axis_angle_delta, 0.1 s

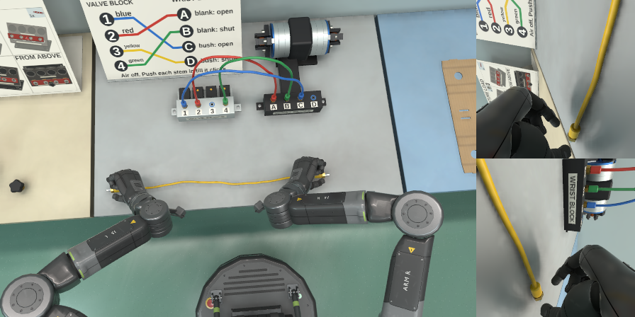R 496 -190 884, 0 -77 -64, 100 0 0, 16, tips 15 25 124, 16 69 125, 6 44 74, -10 40 66, -22 39 59. L 496 390 885, 0 77 -64, -100 0 0, 16, tips 15 -25 124, 15 -68 125, 6 -44 74, -10 -40 66, -21 -39 59. Base. Camera 322 61 1949, 22 -2 -98, -7 -100 0

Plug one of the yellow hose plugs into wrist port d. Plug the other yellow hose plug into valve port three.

right position: -0.1 0.0 -1.9; rotation: 0.26 -0.13 -0.96 0.2; gripper: 1.6; thumb: 0.0 0.0 0.0; index: 0.0 0.0 0.0; middle: 0.0 0.0 0.0; ring: 0.0 0.0 0.0; little: 0.0 0.0 0.0
left position: 0.1 -0.1 -2.0; rotation: -0.23 -0.26 -0.94 0.1; gripper: 1.6; thumb: 0.0 0.1 0.0; index: 0.0 0.0 0.0; middle: 0.0 0.0 0.0; ring: 0.0 0.0 -0.1; little: 0.0 0.0 0.0
base: 0.0 0.0 0.0
